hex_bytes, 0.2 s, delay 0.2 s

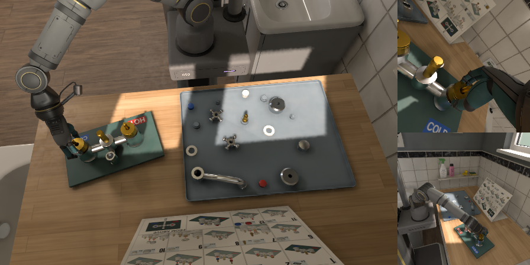R -374 669 269, 0 100 0, 22 0 -98, 35, tips 12 15 104, 20 62 105, 5 62 105. Base. Camera 1600, -3 91 41, 100 3 0

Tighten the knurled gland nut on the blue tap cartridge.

80880080F7FD7FCC4BBFA8108257F38008008008027EB7FC800800800
